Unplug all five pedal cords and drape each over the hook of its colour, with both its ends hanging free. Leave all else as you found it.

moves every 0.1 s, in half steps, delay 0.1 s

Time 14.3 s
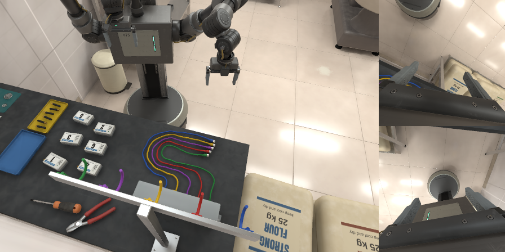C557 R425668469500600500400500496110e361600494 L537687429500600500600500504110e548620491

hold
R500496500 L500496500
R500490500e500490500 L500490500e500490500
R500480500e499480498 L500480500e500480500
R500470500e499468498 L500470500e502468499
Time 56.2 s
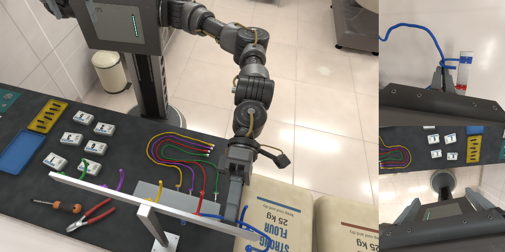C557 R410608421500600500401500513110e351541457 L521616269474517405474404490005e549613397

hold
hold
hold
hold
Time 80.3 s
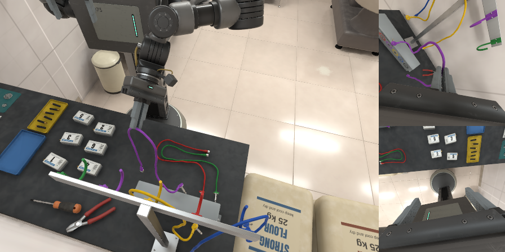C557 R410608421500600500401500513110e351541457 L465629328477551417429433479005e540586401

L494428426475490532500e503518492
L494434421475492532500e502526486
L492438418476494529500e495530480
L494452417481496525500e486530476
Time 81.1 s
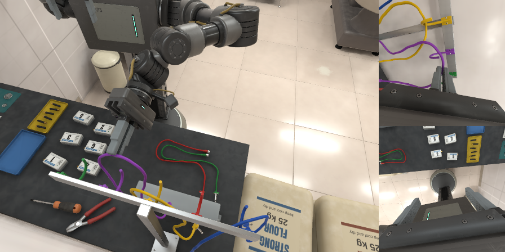C557 R410608421500600500401500513110e351541457 L462606297474518405459409494005e536594395

L490514447
L495534465
L498550481
L500550496
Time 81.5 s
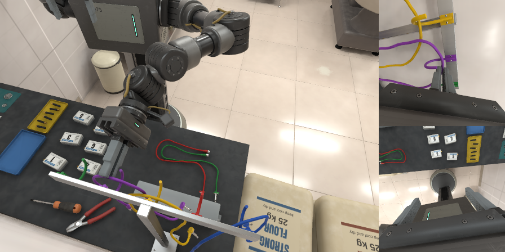C557 R409608421500600500401500513110e351541457 L461609287474518405459409494005e531598391

L500534500
L499518503
L498506501
hold
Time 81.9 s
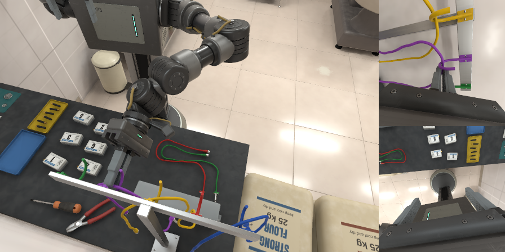C557 R410608421500600500401500513110e351541457 L461617286474517405459409494005e532602389

hold
hold
hold
L498500501500500500521
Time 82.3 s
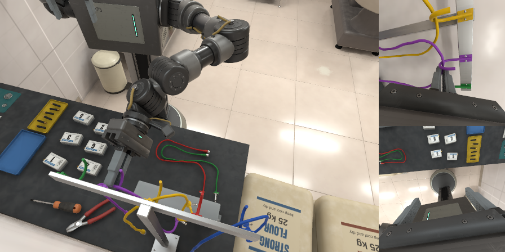C557 R410608421500600500401500513110e351541457 L461617286474517405459409495005e532602389

hold
hold
hold
L502500504502500499500
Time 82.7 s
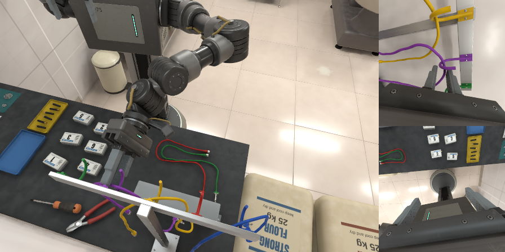C557 R410608421500600500401500513110e351541457 L461617286474517405459409495026e532602389

L505500515505502496500e506484508
L508500532506502490500
L514500558514504482500
L517506578520504477497
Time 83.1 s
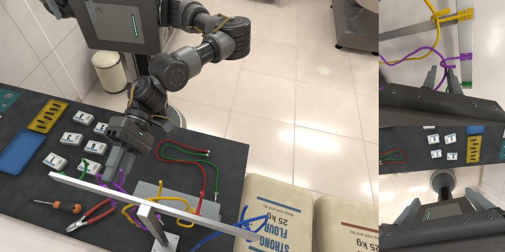C557 R410608421500600500401500513110e351541457 L461617289474520406456410493026e533600391

L519516588525506473500
L518534585527508472500e513458527
L513554574528508471500
L507570565527508472500
